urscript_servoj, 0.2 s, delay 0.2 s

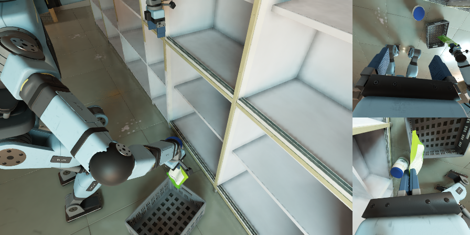R joints 49 66 -97 94 59 -36 -69, 460 -481 563, 20 8 -98, -90 -37 -21, 1. L joints 92 11 -84 84 91 -96 74, 596 -34 1017, 0 0 -100, 0 -100 0, 94. Torso joints 217. Camera 188 -997 1453, 33 63 -70, 88 -48 -1
servoj([0.8544, 1.1580, -1.7017, 1.6428, 1.0289, -0.6296, -1.2046]) # right
rq_move(251) # right
servoj([1.5996, 0.1850, -1.4702, 1.4707, 1.5890, -1.6792, 1.2880]) # left
rq_move(0) # left
set_torso([0.217])

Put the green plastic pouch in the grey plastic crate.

servoj([0.8533, 1.1618, -1.6956, 1.6491, 1.0287, -0.6352, -1.2054]) # right
rq_move(255) # right
servoj([1.6015, 0.1839, -1.4669, 1.4679, 1.5903, -1.6828, 1.2866]) # left
set_torso([0.174])
